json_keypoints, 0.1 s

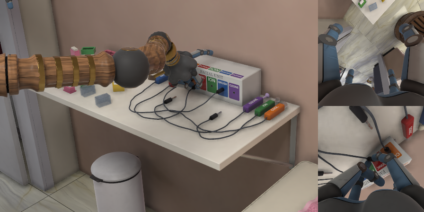R 995 -220 942, 62 1 -79, 79 1 62, 84, tips 0 35 122, 17 -1 179, 0 139 161, -11 -1 180. L 662 542 1244, 0 0 -100, 0 -100 0, 195, tips 0 110 179, 110 0 179, 0 -110 179, -110 0 179. Base. Camera -385 -1433 1783, 62 64 -45, 69 -72 -7
{"right": {"points": [920.6, -221.0, 1036.1, 953.7, -220.8, 909.4, 1035.8, -219.5, 974.0], "thumb": [0.0, 34.7, 122.2], "index": [17.3, -1.3, 179.5], "middle": [0.0, 138.7, 161.2], "ring": [-11.0, -0.9, 180.0]}, "left": {"points": [662.6, 542.5, 1364.5, 662.3, 434.8, 1244.5, 662.3, 650.2, 1244.4], "thumb": [0.0, 109.8, 178.8], "index": [109.8, 0.0, 178.8], "middle": [0.0, -109.9, 178.8], "ring": [-109.8, 0.0, 178.8]}, "base": [0.0, 0.0, 0.000]}

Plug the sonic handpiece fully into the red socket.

{"right": {"points": [927.0, -218.4, 1036.7, 960.0, -218.3, 910.0, 1042.2, -217.0, 974.6], "thumb": [0.0, 34.6, 122.3], "index": [3.1, -0.1, 171.8], "middle": [0.0, 140.1, 160.1], "ring": [4.2, -0.8, 171.3]}, "left": {"points": [662.8, 542.8, 1364.1, 662.6, 435.1, 1244.1, 662.6, 650.5, 1244.2]}, "base": [-0.1, 0.0, 0.000]}
